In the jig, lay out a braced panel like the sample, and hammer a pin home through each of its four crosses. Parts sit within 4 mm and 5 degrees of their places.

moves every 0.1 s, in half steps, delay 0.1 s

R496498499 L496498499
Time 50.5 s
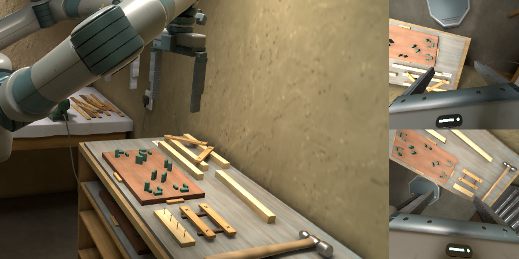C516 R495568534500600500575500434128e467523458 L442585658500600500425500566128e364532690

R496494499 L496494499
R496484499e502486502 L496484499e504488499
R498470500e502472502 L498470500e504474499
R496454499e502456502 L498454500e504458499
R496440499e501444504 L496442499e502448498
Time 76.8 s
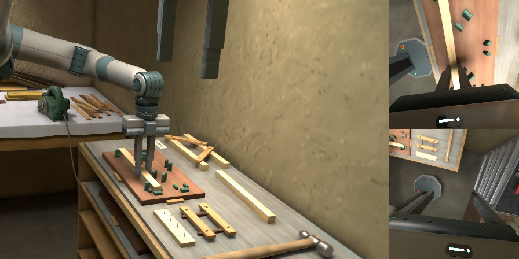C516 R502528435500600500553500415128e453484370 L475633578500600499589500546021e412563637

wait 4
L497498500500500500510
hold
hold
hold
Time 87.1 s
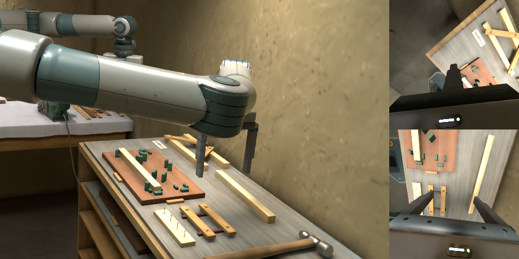C516 R531615547500600501591500541128e517548462 L445602652500600500600500496000e360541663

hold
hold
hold
R508502503498500499460
R522508511498500499460
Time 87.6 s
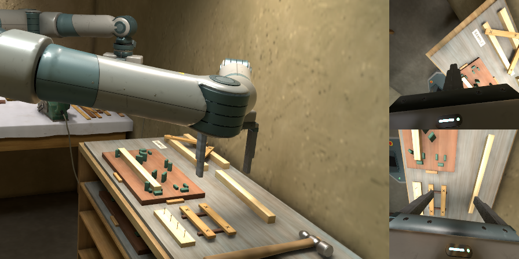C516 R531614546500600501591500541128e517548461 L445602652500600500600500496000e360541663

R547518524500500500460
R572528537500500500460
R592538546500500500460
R599548551498500499481
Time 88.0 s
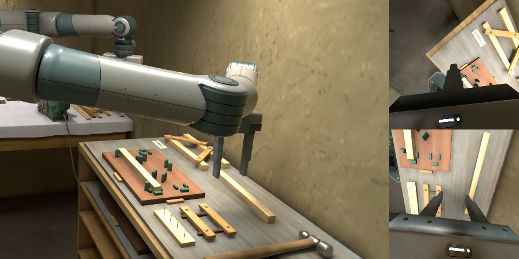C516 R537617550500600500591500541055e516549467 L445602652500600500600500496000e360541663

R583558542
R558566529
R531560512e484524547
R515546503
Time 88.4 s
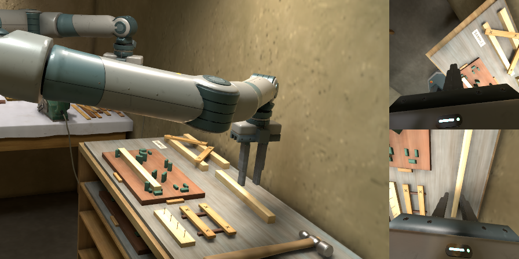C516 R551626557499600499591501541036e513552481 L445602652500600500600500496000e360541663

R506526499
hold
hold
hold
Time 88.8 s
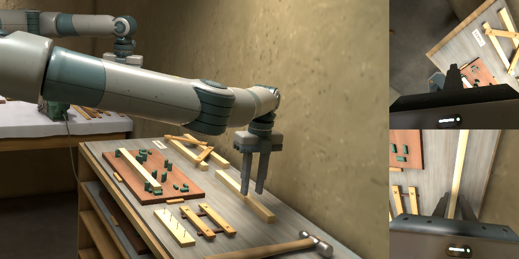C516 R553632558500600499591500541036e512554483 L445602652500600500600500496000e360541663

R498498496
R498498496
hold
hold
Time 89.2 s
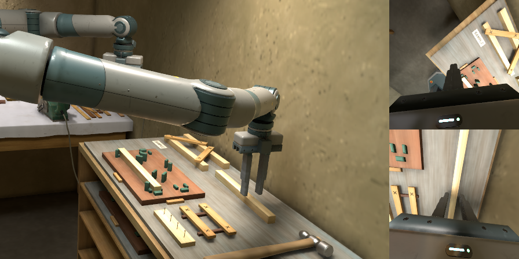C516 R553632558500600499591500541036e512554483 L445602652500600500600500496000e360541663

R498504496
R498510496
R498522496
R498530496
R498532496
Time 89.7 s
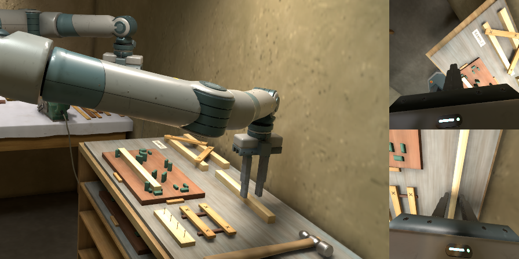C516 R553634558500600499591500541036e512555483 L445602652500600500600500496000e360541663

R498526496
hold
hold
hold
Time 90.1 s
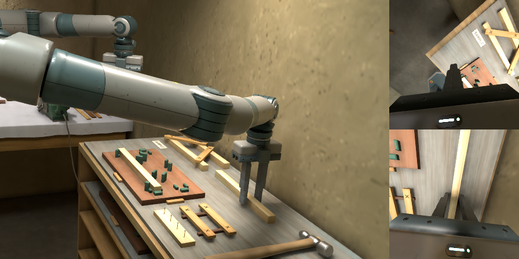C516 R553638557500600499591500541036e511558484 L445602652500600500600500496000e360541663

hold
hold
R500498497502500501464
hold
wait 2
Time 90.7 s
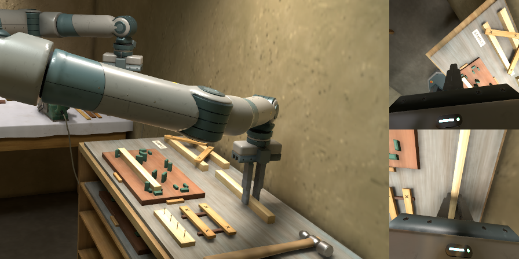C516 R553638557500600499591500541021e511558484 L445602652500600500600500496000e360541663

R498492496
R498480496
R497454498
R492422501
R471412513
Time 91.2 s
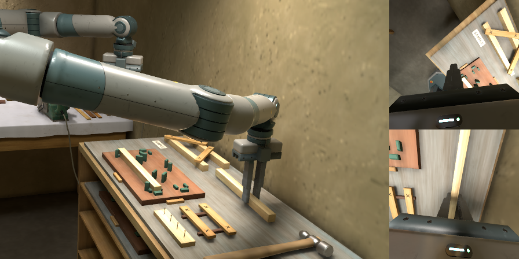C516 R553636557500600500591500541021e512557483 L445602652500600500600500496000e360541663

R435426530e505466506
R400454544500498500500e500482517
R379476556500496500500e494494525
R368488561
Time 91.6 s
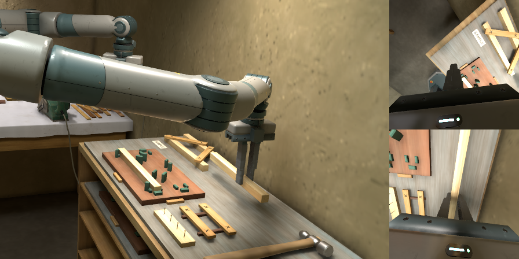C516 R545624561500600500591500541021e513551482 L445602652500600500600500496000e360541663

R365494561499496502500
R364498563499496502500
R364498563
R364500563502496501500
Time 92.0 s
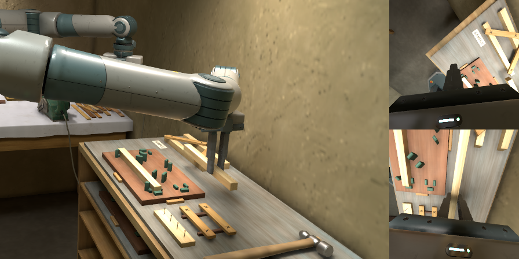C516 R524623572501600499590500543021e511552488 L445602652500600500600500496000e360541663

R364498563502496501500e471508568
R372502559502496501500
R388506550
R417512537
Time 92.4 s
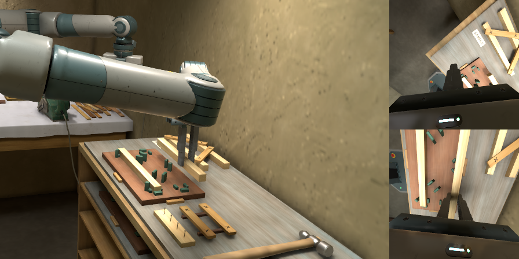C516 R503624582501600499589500545021e507554497 L445602652500600500600500496000e360541663

R452516520502498501500
R478514507
hold
hold
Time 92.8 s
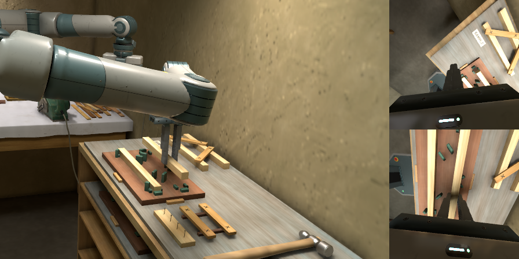C516 R493626587500600499589500546021e504556503 L445602652500600500600500496000e360541663

hold
hold
R498498499
hold
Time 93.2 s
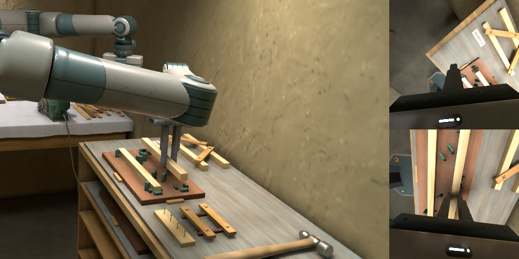C516 R492627587500600500589500546021e504557503 L445602652500600500600500496000e360541663

hold
R500498497500500500500
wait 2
R500500497
R500504497
R500512497
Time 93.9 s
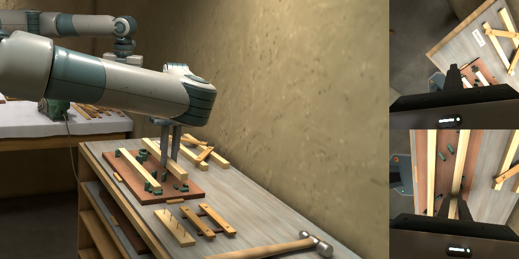C516 R493627587500600499589500546021e504557503 L445602652500600500600500496000e360541663

R500518497
R500524497500498500500
R500526497
R501524496
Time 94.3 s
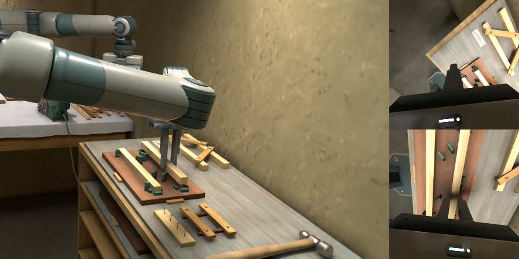C516 R492630587500600499589500546021e503558503 L445602652500600500600500496000e360541663

R501520496
R500516497
hold
hold
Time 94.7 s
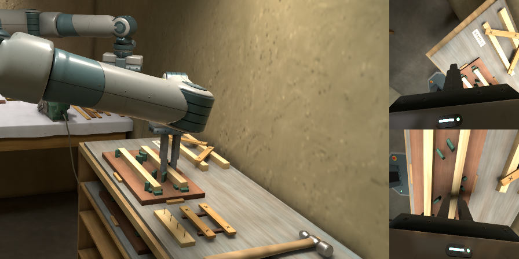C516 R493634587500600499588500547021e503560503 L445602652500600500600500496000e360541663

R500500497
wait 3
R500500497500500500510
hold
hold
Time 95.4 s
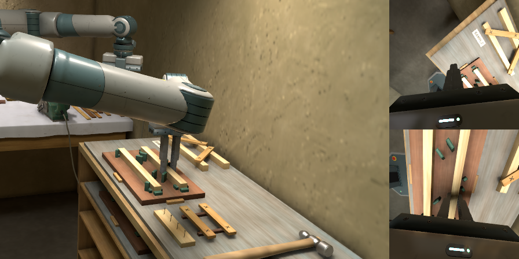C516 R493634587500600499589500547026e503561503 L445602652500600500600500496000e360541663

hold
R498490496
R498478496
R501456491
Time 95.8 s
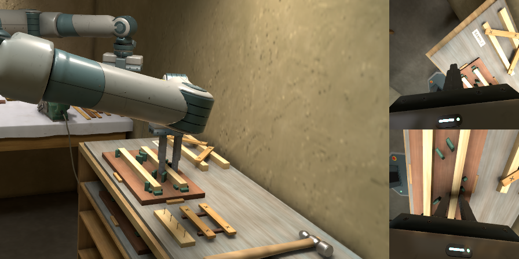C516 R493634587500600499588500547031e503561503 L445602652500600500600500496000e360541663

R508430481
R523426457500500500505e527458465
R545442424e539466432
R561468394e545480402
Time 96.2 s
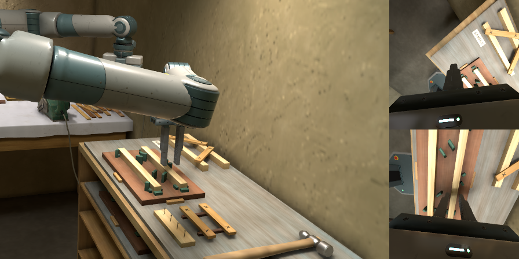C516 R495625584500600500589500547036e505556501 L445602652500600500600500496000e360541663

R571486376e544494384
R573494370e538498377
R573498370e532496376
R573498370e526494378
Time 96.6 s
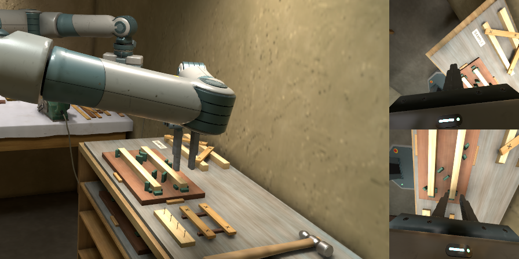C516 R506622565500600500588500547036e512554483 L445602652500600500600500496000e360541663

R573498370e519492376
R573500370500502500500e513496379
R572508372e508494383
R561524391e501506402
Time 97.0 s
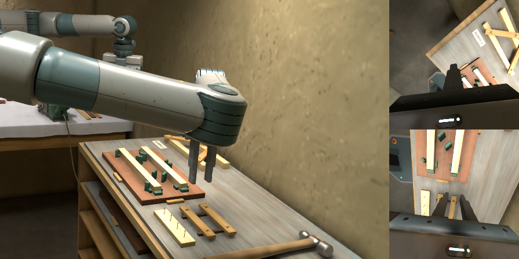C516 R518622545500600500589500546036e516553462 L445602652500600500600500496000e360541663

R544546421
R524556453
R511552478
R501536491
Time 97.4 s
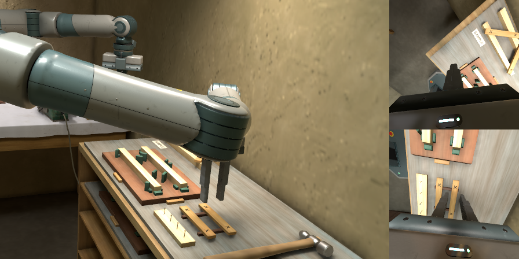C516 R525629533500600500589500546036e516555449 L445602652500600500600500496000e360541663

hold
hold
R500500497
hold
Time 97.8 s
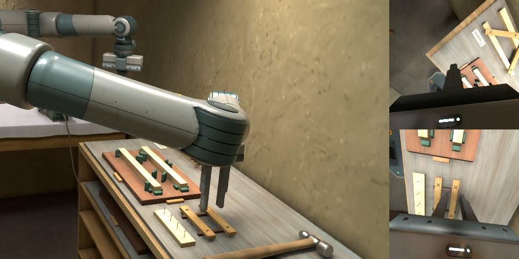C516 R525633533500600500589500546036e515557448 L445602652500600500600500496000e360541663

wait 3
R498502499
R498508499
R500516500
R501524498
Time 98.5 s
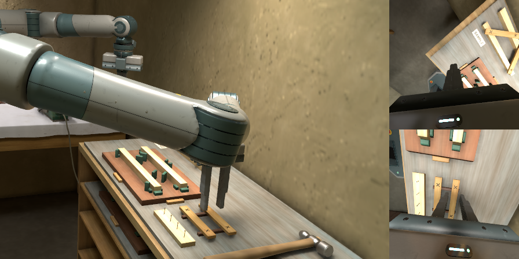C516 R525633533500600500589500546036e515557448 L445602652500600500600500496000e360541663

R501524498
R500520497
hold
hold
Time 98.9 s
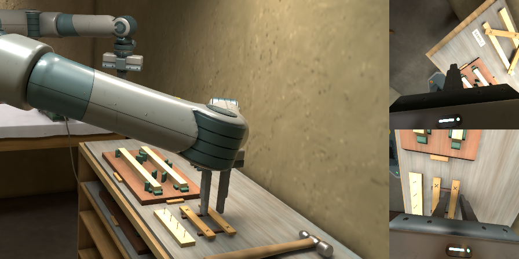C516 R525637533500600500589500546036e515559449 L445602652500600500600500496000e360541663

R498500499
hold
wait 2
R498498499500500500464
hold
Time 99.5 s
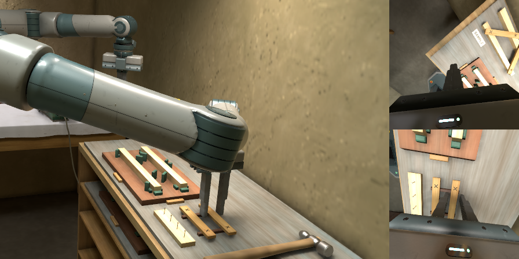C516 R525638533500600500589500546036e515560449 L445602652500600500600500496000e360541663

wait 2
R500496497
R500486497
R498472499
R495444504
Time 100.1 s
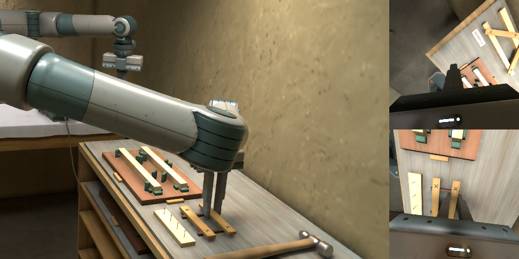C516 R525637533500600500589500546021e515559449 L445602652500600500600500496000e360541663

R486424512500496500500
R464428540500488500500
R442448571500480500500e505478575
R423474595500472500500e501488599
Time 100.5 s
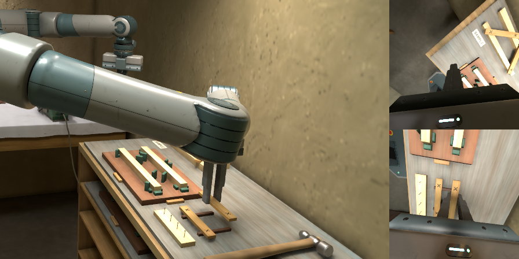C516 R524628535500600500588500547021e516555450 L445602652500600500600500496000e360541663

R414488606500470500500
R409496610500468500500
R409498610500468500500
R409498610500468500500
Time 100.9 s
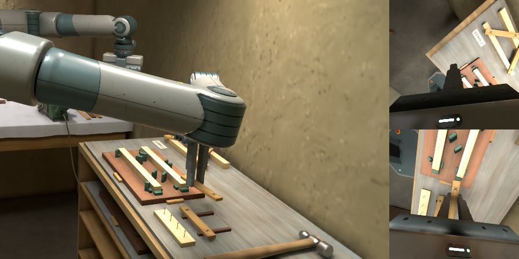C516 R511625551500600499580500561021e516554466 L445602652500600500600500496000e360541663

R409498610502468501500
R409498610502468501500
R411498611502468501500
R411498611501468498500e452498623
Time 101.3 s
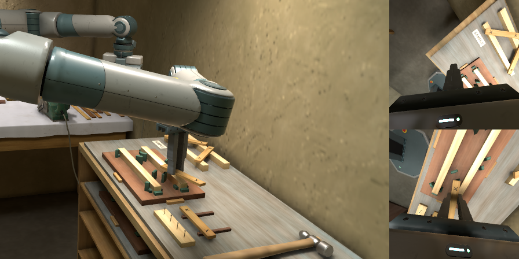C516 R497625569500600499567501574021e511555485 L445602652500600500600500496000e360541663

R409498610501468498500e446496621
R409498610503466500500e439494623
R409498610502466501500
R411498611502468501500
